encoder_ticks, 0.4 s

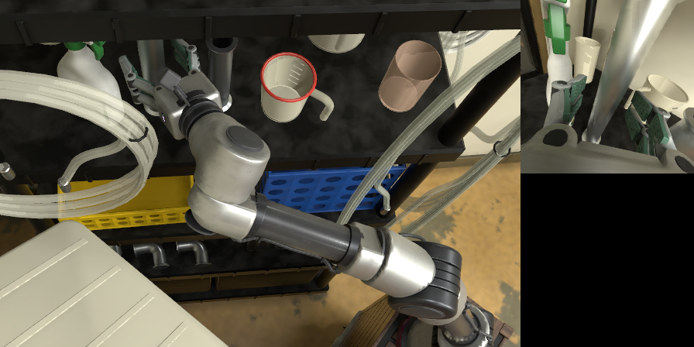R joints -26 24 49 -53 59 54, 980 42 598, 88 -33 -35, -35 -94 0, 74. Camera 592 395 1458, 16 -34 -93, -78 -62 9
1748,2318,2609,1447,2719,2667,74

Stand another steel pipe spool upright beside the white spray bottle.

1703,2227,2733,1405,2736,2726,74
